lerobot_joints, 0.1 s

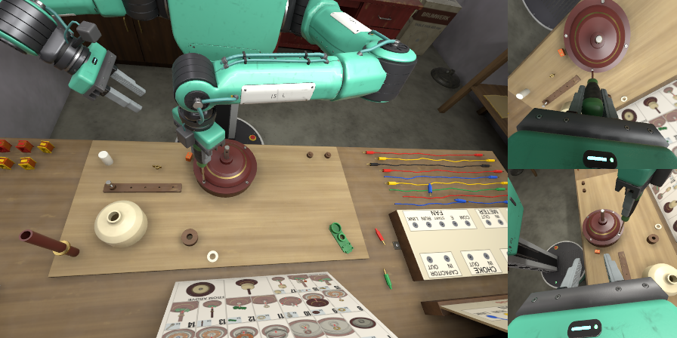R joints 79 76 -63 130 -57 70 -38, 413 -216 260, 0 67 -74, 100 1 1, 44. L joints 103 10 -93 93 102 -89 35, 534 -63 213, 1 0 -100, 73 68 0, 29. Torso joints 575. Base. Camera 848 -26 694, -49 16 -86, 6 99 15
{"right_j1.pos": 79.2, "right_j2.pos": 76.0, "right_j3.pos": -63.1, "right_j4.pos": 129.9, "right_j5.pos": -56.9, "right_j6.pos": 69.5, "right_j7.pos": -37.6, "right_grip.pos": 40, "left_j1.pos": 103.2, "left_j2.pos": 10.4, "left_j3.pos": -92.7, "left_j4.pos": 92.9, "left_j5.pos": 102.3, "left_j6.pos": -88.7, "left_j7.pos": 35.0, "left_grip.pos": 26, "t1.pos": 575.3, "forward.pos": 0.0, "left.pos": 0.0, "turn_left.pos": 0.0}

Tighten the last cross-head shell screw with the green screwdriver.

{"right_j1.pos": 79.1, "right_j2.pos": 76.0, "right_j3.pos": -63.1, "right_j4.pos": 129.9, "right_j5.pos": -56.9, "right_j6.pos": 69.4, "right_j7.pos": -37.7, "right_grip.pos": 40, "left_j1.pos": 103.4, "left_j2.pos": 10.4, "left_j3.pos": -93.2, "left_j4.pos": 92.7, "left_j5.pos": 102.6, "left_j6.pos": -88.4, "left_j7.pos": 40.8, "left_grip.pos": 0, "t1.pos": 575.7, "forward.pos": 0.0, "left.pos": 0.0, "turn_left.pos": 0.0}
